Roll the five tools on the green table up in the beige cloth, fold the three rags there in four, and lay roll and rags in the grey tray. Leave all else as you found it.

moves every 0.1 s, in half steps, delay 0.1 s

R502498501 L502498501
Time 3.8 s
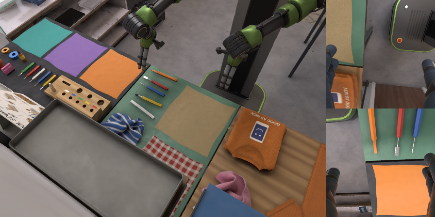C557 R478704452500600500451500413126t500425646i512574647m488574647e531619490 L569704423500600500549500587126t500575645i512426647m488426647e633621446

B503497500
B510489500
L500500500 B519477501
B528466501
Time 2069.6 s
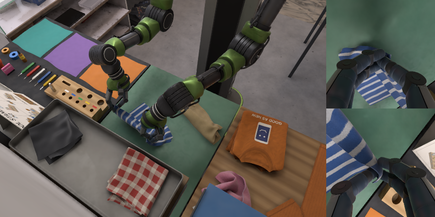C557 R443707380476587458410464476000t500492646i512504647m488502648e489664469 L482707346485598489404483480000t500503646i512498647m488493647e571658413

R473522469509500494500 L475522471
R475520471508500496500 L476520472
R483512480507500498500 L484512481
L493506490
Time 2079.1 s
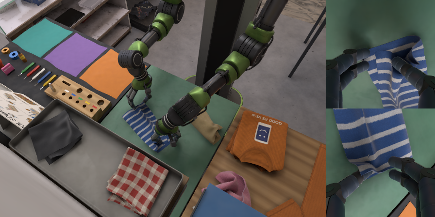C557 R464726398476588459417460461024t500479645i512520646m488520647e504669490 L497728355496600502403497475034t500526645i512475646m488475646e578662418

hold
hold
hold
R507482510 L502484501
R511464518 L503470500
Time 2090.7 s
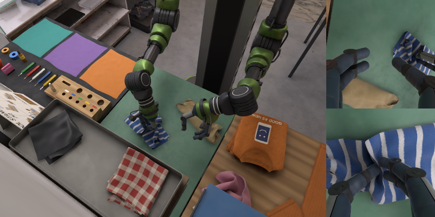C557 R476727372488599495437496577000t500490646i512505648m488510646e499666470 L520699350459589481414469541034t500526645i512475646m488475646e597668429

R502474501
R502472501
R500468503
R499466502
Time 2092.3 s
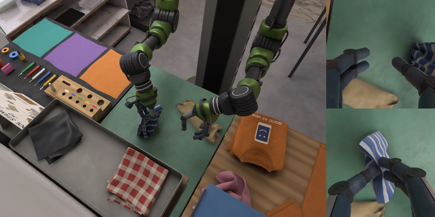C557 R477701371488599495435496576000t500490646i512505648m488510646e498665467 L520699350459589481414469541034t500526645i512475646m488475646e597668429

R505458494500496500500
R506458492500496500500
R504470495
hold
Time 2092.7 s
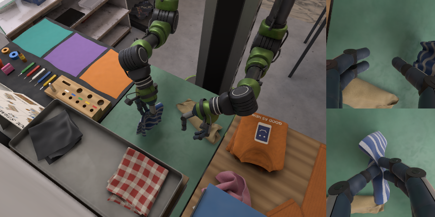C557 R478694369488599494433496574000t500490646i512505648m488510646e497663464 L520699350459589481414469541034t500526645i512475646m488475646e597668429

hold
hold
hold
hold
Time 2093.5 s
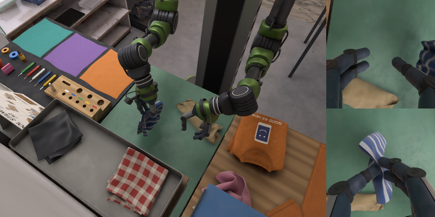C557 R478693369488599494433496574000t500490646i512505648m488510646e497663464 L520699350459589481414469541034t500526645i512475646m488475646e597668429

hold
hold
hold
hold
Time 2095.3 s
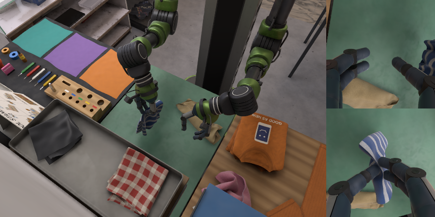C557 R478688367488599493431497572000t500490646i512505648m488510646e497662461 L520699350459589481414469541034t500526645i512475646m488475646e597668429

R513434477499494502500
R511434476499492502500
R512432474499492502500
R511432476499492502500
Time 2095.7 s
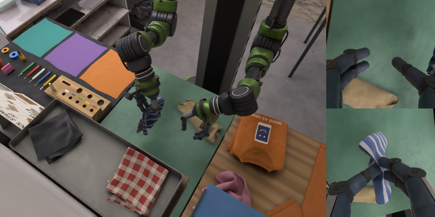C557 R480677363487599492428497569000t500490646i512505648m488510646e496659454 L520699350459589481414469541034t500526645i512475646m488475646e597668429

R513430477497494500500
R514430475496494499500
R514428475494494498500
R515428474492492497500
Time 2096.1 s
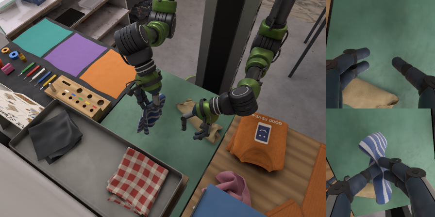C557 R482665358488599489425498566000t500490646i512505648m488510646e495655447 L520699350459589481414469541034t500526645i512475646m488475646e597668429

R515426474494492495500
R517426475494492495500
R515424474494494495500
R515424474492494497500
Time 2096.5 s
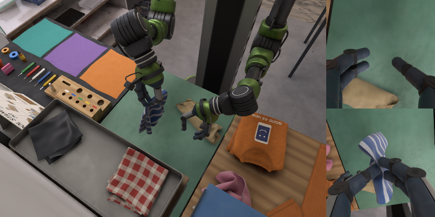C557 R485652353491598485422503563000t500490646i512505648m488510646e493650440 L520699350459589481414469541034t500526645i512475646m488475646e597668429

R513424472494494498500
R513426472495492496500
R513428472495492496500
R511428473494492495500
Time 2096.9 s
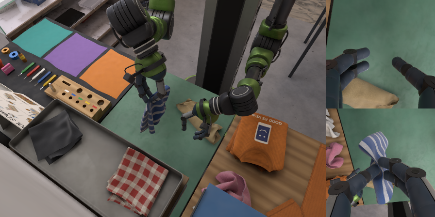C557 R487639348494598481420506559000t500490646i512505648m488510646e492643432 L521699350459589481414469541034t500526645i512475646m488475646e597668429

R509426472
R507424470494496498500
R507422468496496499500
R507420465496494499500
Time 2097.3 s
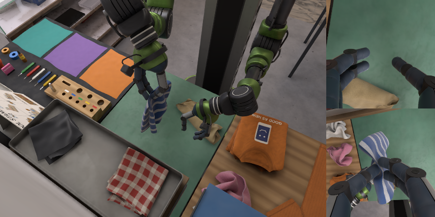C557 R489627342496597478418509557000t500490646i512505648m488510646e491634424 L520699350459589481414469541034t500526645i512475646m488475646e597668429

R505422464
R502428464498494499500
R499440464498496499500
R495454464496494499500
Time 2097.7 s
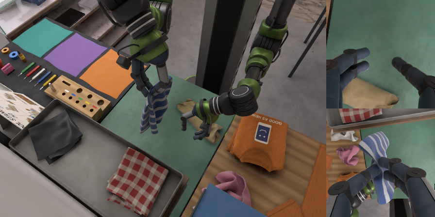C557 R489614335497597477416510554000t500490646i512505648m488510646e490623417 L521699350459589481414469541034t500526645i512475646m488475646e597668429

R492470461
R487480458
R484488455498500499500
R481490453
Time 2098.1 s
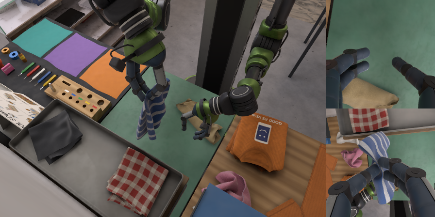C557 R488610327498597476416511552000t500490646i512505648m488510646e489616413 L521699350459589481414469541034t500526645i512475646m488475646e597668429

R480492450
R477492450498500499500
R478494453
R477496455
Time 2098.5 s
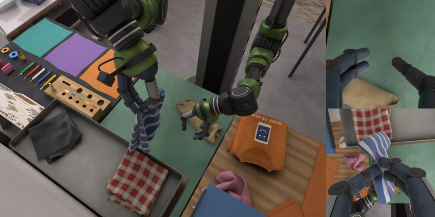C557 R484609318498597476416512552000t500490646i512505648m488510646e487607410 L521699350459589481414469541034t500526645i512475646m488475646e597668429

R477498460496500499500
R478498463
R480500467
R480500467
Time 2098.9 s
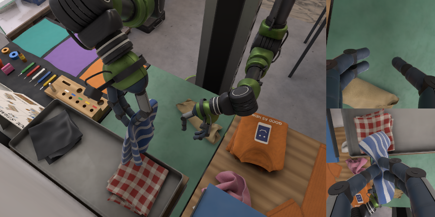C557 R480609311499597475416513552000t500490646i512505648m488510646e485599408 L521699350459589481414469541034t500526645i512475646m488475646e597668429

R480504470497500500500
R480506470
R482508474
R482508474497500500500
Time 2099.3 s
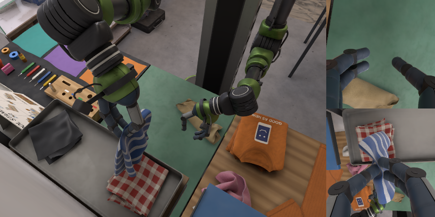C557 R477610305499597474416513552000t500490646i512505648m488510646e484593407 L521699350459589481414469541034t500526645i512475646m488475646e597668429

R483510477
R483510480496500499500
R488508489
R495504496498500499500
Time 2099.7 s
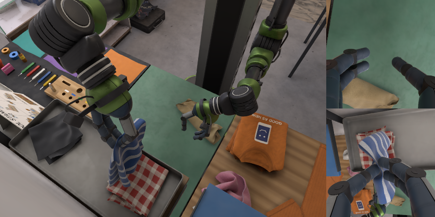C557 R474613300499596473416514552000t500490646i512505648m488510646e482584406 L521699350459589481414469541034t500526645i512475646m488475646e597668430

hold
hold
hold
hold
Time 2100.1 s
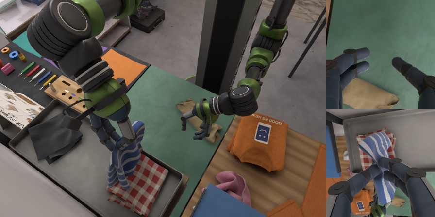C557 R474613300499596473416514552000t500490646i512505648m488510646e482582406 L521699350459589481414469541034t500526645i512475646m488475646e597668430

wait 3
R495506506498498499500
R490516507497498498500
R482524507495498496500
R481526508495500496500
R480526510496500495500
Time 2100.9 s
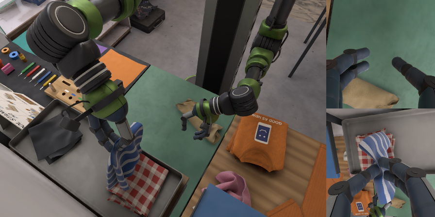C557 R472616300501596471415516551000t500490646i512505648m488509646e480586406 L521699350459589481414469541034t500526645i512475646m488475646e597668429

R480526510496498495500
R477526510496498495500
R477526510495498496500
R476526512494498495500
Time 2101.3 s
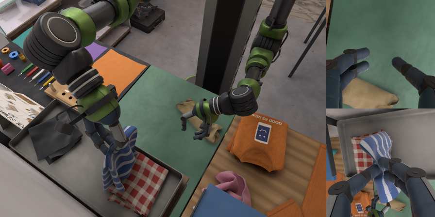C557 R468621301504595469416520550000t500490646i512505648m488509646e477589408 L521699350459589481414469541034t500526645i512475646m488475646e597668429

R475526513494498495500
R472528514494498495500
R471528515494498495500
R470528517492498494500
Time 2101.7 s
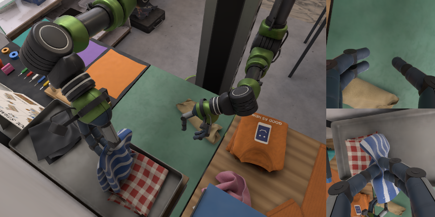C557 R463625302507594466416524548000t500490646i512505648m488509646e474594410 L520699350459589481414469541034t500526645i512475646m488475646e597668430

R467526517493498492500
R467526517493498492500
R470524517494496495500
R470524520492496494500
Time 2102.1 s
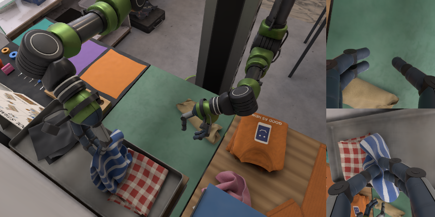C557 R457630304511592462416529546000t500490646i512505648m488509646e470598412 L520699350459589481414469541034t500526645i512475646m488475646e597668430

R470524520492496494500
R469524521492498494500
R470522520492498494500
R470524520492498494500
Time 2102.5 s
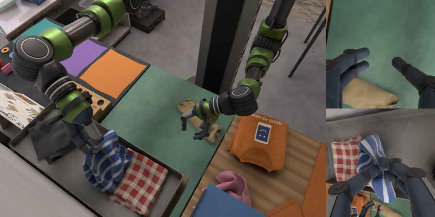C557 R452635307515590458416534543000t500490646i512505648m488509646e467602415 L520699350459589481414469541034t500526645i512475646m488475646e597668429

R470520520490496493500
R471520521490496493500
R471518521492496494500
R471516521492498494500
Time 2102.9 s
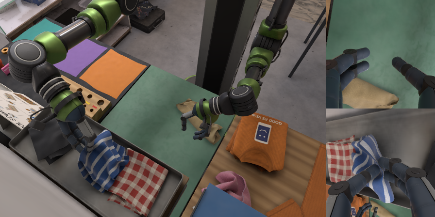C557 R447638309519587454417539539000t500490646i512505648m488509646e464604417 L520699350459589481414469541034t500526645i512475646m488475646e597668430

R474514521492498494500
R476514522492496494500
R477514523492496494500
R476512522491496496500
